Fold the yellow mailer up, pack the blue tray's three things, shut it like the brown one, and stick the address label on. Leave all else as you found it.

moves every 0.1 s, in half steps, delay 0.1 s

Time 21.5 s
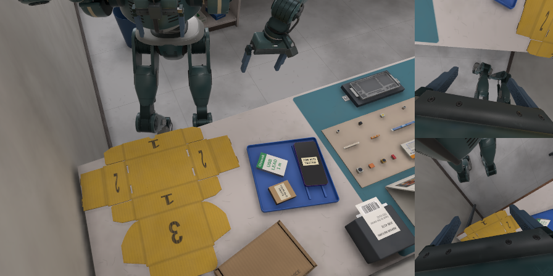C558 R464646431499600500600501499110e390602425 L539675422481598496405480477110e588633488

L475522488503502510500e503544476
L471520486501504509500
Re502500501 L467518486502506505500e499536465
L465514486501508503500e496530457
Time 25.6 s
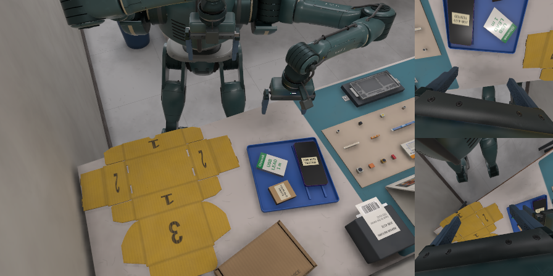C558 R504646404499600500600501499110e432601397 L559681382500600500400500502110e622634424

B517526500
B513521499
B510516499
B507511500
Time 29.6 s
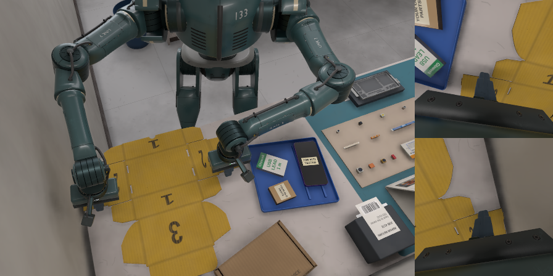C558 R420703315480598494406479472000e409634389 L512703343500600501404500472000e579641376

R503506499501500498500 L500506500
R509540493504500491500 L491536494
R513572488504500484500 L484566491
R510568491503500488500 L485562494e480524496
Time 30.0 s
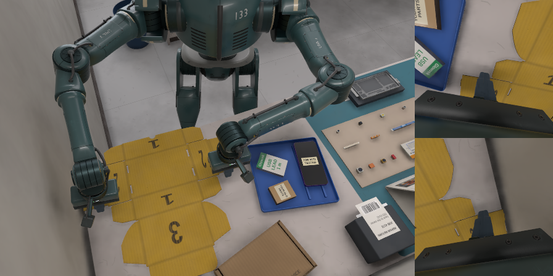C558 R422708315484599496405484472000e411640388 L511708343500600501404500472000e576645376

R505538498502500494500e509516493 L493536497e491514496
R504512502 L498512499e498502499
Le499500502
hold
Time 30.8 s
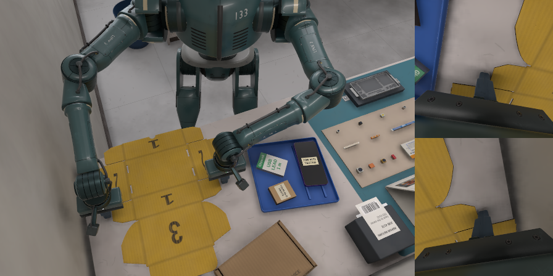C558 R423715314488599497405488472000e412641387 L509714342500600500404500472000e575646376

R517502507503500488500 L486502498
R528502511503496488500 L495502511500496500500
R533502514504494491500 L513502527500494500500
R543502515505492489500 L522502535499494502500
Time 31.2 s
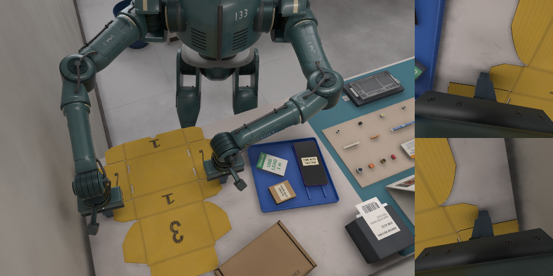C558 R425715315494600498405494471000e411642387 L509714343501600500405501470000e576645376

R543502515505492489500 L523502533499494502500
R532502511 L514502523
R521502506502496494500 L506502513502498501500
hold
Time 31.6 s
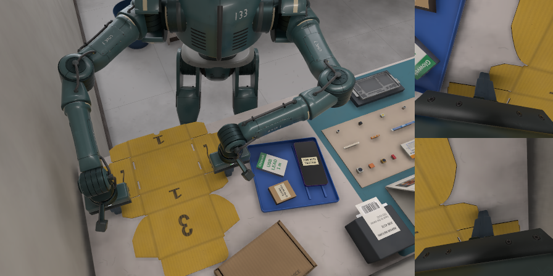C558 R431715317498600499406498467000e411642388 L513714348500600500406500467000e581645377

hold
hold
R509502504501500498500 L496502500
R509502506 L494502498
L494498498499502502500
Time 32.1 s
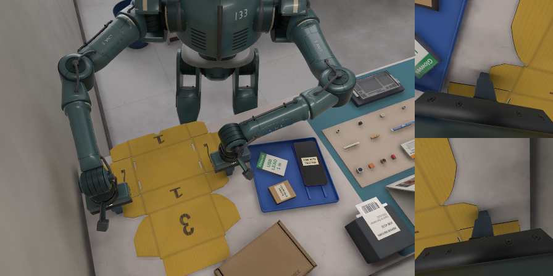C558 R431715318499600499406499467000e410642388 L513714349501600500406501466000e581645377

L494494498
L494488498
L493484497
L491480496
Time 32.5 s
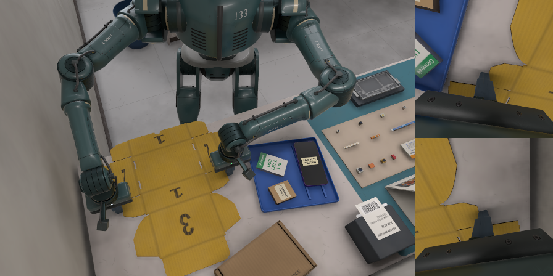C558 R431715318499600499406499467000e410642388 L514713348501600500406501467000e581645377

L488476497498500504500
L483470495493500517500
L475468492490500530500
L466468488486500540500
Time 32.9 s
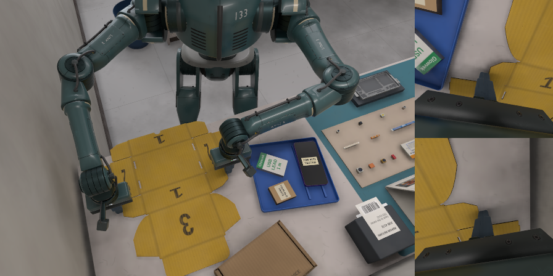C558 R431715318499600499406499467000e410642388 L512708348495600498406494467000e582643377

L455474484487500538500
R510502502502500496500 L437490479491500527500e489508495
L429508473
L423522473
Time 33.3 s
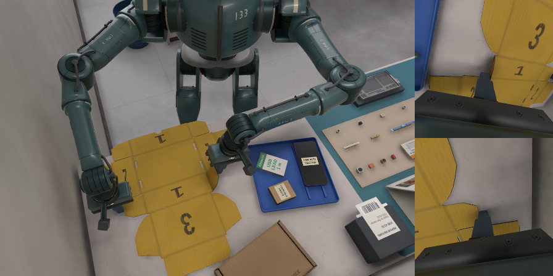C558 R432715318499600500406499467000e410642388 L502704345474596491409473468000e587644378

L426536474
L448548483
L476548490
R506502500 L493532497
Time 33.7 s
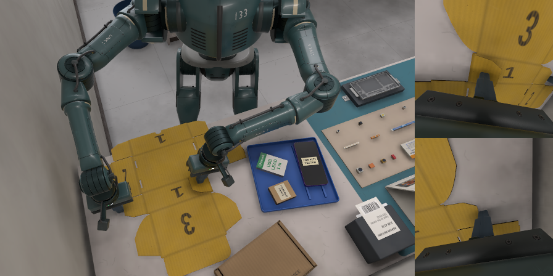C558 R432715318500600500406500467000e410642388 L489712340474596492409473468000e572649376

R510502502
R510500502
R510494502
R510488502
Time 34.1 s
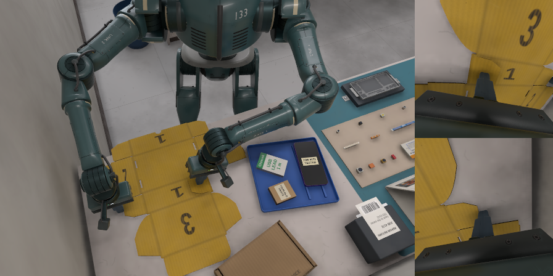C558 R432715318499600499406499467000e410642388 L489712340474596491409472468000e571650376

R510486502
R512482503
R514478503502500494500
R519474506507498483500
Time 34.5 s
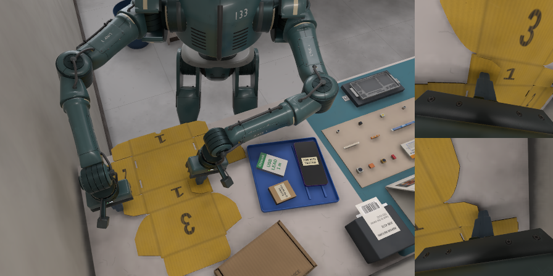C558 R432711319499600499406499467000e410640388 L489712340474596491409472468000e571650376

R527474509512498470500
R537476511513498462500
R548480515513500462500
R563496521511498474500
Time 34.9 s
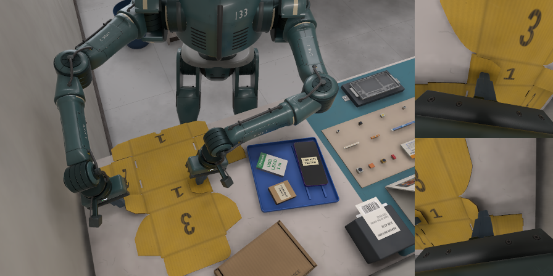C558 R437705320519598505407519468000e409640389 L489712340474596491409472468000e571650376

R569510522
R575524524
R575536524
R550548516
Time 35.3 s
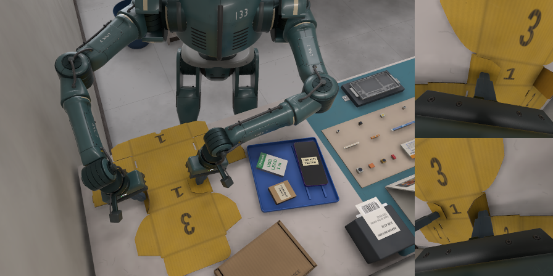C558 R452707325526596509409527467000e409642389 L489712340474596491410472468000e571650376

R524546505
R506532500
R501518498
hold
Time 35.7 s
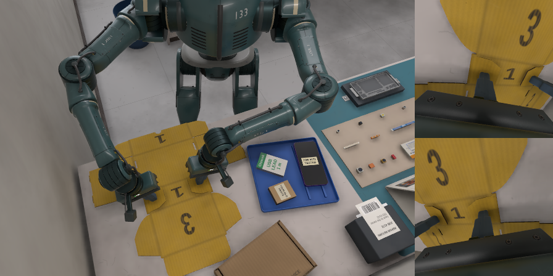C558 R457713327526596509409527468000e410645388 L489712340474596491410472468000e571650376

hold
R471484491501502503500 L527486509502502496500
R442458483500502506500 L557460523503502493500e556460505
R410456483494502515500e475466518 L585458541505500487500
R399474498492500520500e467470523 L585474561508500481500
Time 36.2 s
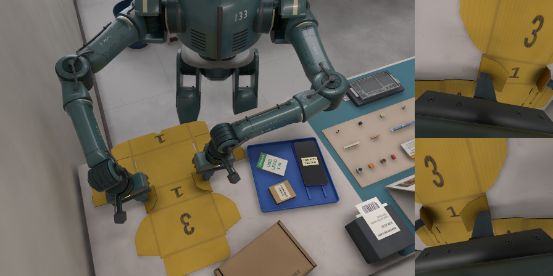C558 R447708325521597507408522468000e408641390 L499707345478597493408477468000e580644377

R402494529492500520500e444472542 L559494582508500480500
R415504565495500517500 L525502603506500481500
R429504590495500513500 L500504617504500484500
R439504596495500511500 L486502615505500489500
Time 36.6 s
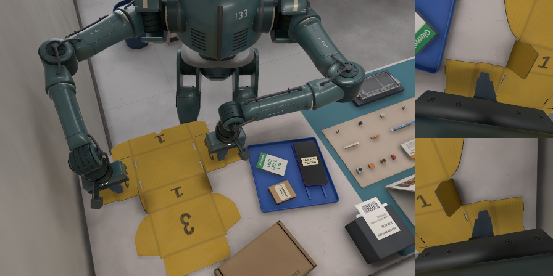C558 R428707336509600503406509467000e393636402 L507706364491600496406491467000e585640378

R447508599497500512500 L479506615506500490500
R449510598498500510500 L478508612505500489500
R453524595499500508500 L477522605503500493500
R460538583500500506500 L478538591502500494500
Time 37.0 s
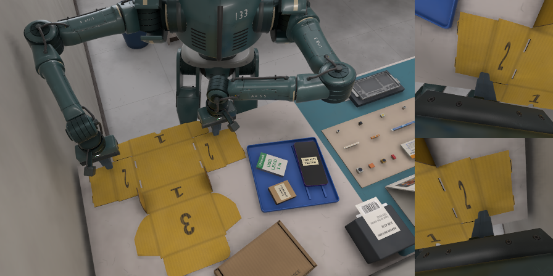C558 R419709354502600500406502467000e383637416 L503708385498600499406498467000e579640376

R478538549 L486540555503500497500
R493528517 L494528519e484510498
R502514501 L500514500
hold
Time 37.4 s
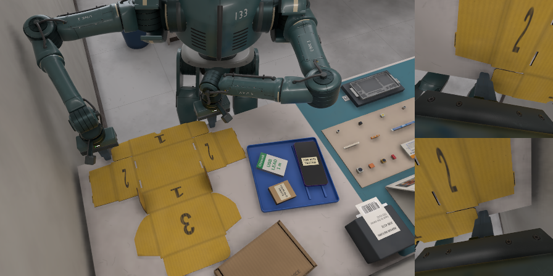C558 R415715363500600500406500467000e378640426 L501714395500600500406500467000e572644375

R500504500
hold
R502504501 L499504497
R509502504 L490504494
R515502506 L482502491
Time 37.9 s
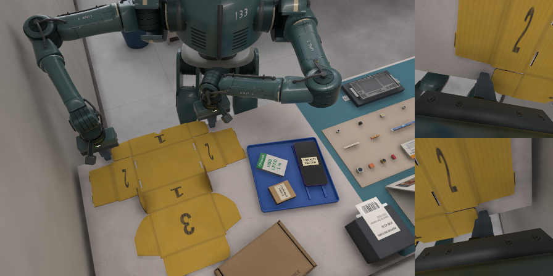C558 R415715363500600500405500467000e378640426 L501714395500600500406500467000e572643375

R513502505 L482498491
L489494495
L491488494
L491484494
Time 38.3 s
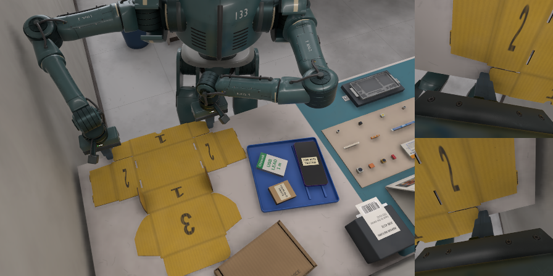C558 R416715364499600500405499467000e378640425 L499714394501600501406501467000e569643375

L490478494
L487476495498500506500
L481472492493500517500
L475470488489500532500
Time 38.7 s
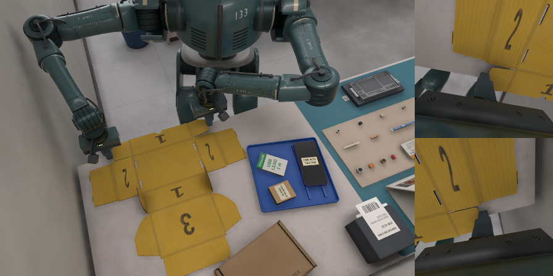C558 R416715364499600500405499467000e378640425 L498710394500600500406500467000e569642375

L466468484486500540500
L454472481487500538500
L437488474489500526500
L429508473e453512494
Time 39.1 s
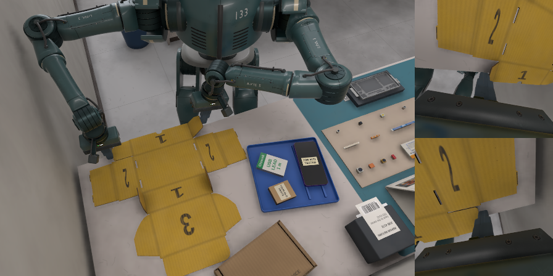C558 R416715364499600500405499467000e378640425 L491704391476597492408475468000e576641376

L424522474e436512493
Re500496500 L426536474e432522496
L449546482e451526499
L476546490
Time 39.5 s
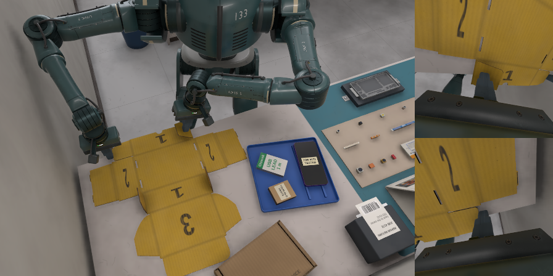C558 R416715364500600500405500467000e378640425 L476709386474596491409473469000e564645375

R506502500 L493532497
R510500502
R510498502
R510494502
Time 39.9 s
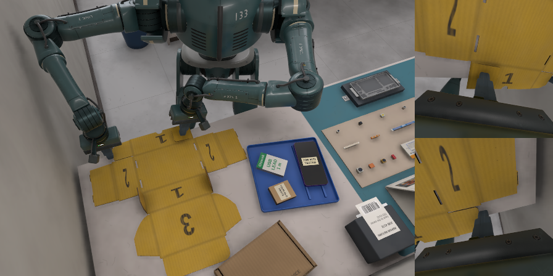C558 R416715364499600500405499468000e378640425 L475713386474596491409472469000e561647375

R512488503
R512484503
R514482503
R516480504502498494500
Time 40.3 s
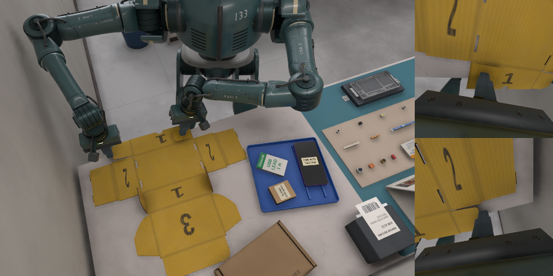C558 R417712364498600500405498468000e378639426 L475713386474596491409473469000e561647375

R519476506506498481500
R527472509511500468500e495496513
R538472513514500460500e495498511
R550478516513498462500e498498506
